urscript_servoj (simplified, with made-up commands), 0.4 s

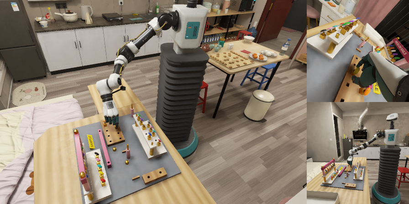R joints 6 52 76 74 -48 -34, 460 -537 62, 11 3 -99, 96 24 12, 17, tips 15 24 124, 15 69 126, 6 43 74, -10 41 66, -22 39 60. Torso joints 452. Base. Camera 1205 -486 801, -77 17 -62, 18 98 5
servoj([0.1030, 0.9053, 1.3251, 1.2970, -0.8465, -0.5966])
rq_move(210)
set_thumb([0.015, 0.024, 0.124])
set_index([0.015, 0.069, 0.126])
set_middle([0.006, 0.043, 0.074])
set_ring([-0.010, 0.041, 0.066])
set_little([-0.022, 0.039, 0.060])
set_torso([0.452])
set_base([0.000, 0.000, 0.0000])

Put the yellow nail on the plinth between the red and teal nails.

servoj([0.1250, 0.8707, 1.2758, 1.2890, -0.8422, -0.6450])
rq_move(236)
set_thumb([0.015, 0.031, 0.124])
set_index([0.016, 0.060, 0.126])
set_ring([-0.010, 0.041, 0.065])
set_little([-0.021, 0.039, 0.060])
